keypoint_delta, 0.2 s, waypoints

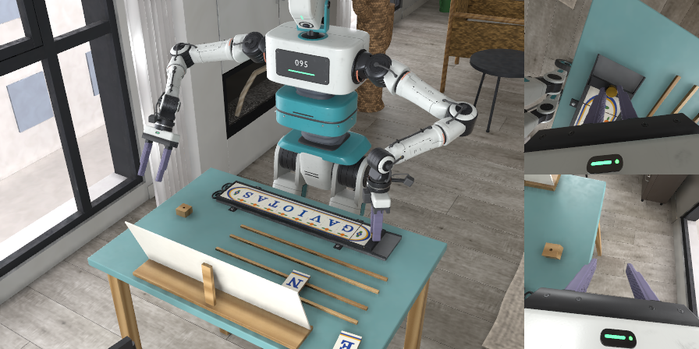R -434 1089 1783, -31 83 -46, -84 -1 54, 70. L 306 1128 1464, 0 100 0, 1 0 -100, 27. Base. Camera 1168, -2 52 85, 100 4 0

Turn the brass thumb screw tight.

R500500500 L500500500500500526500500473 B500500500
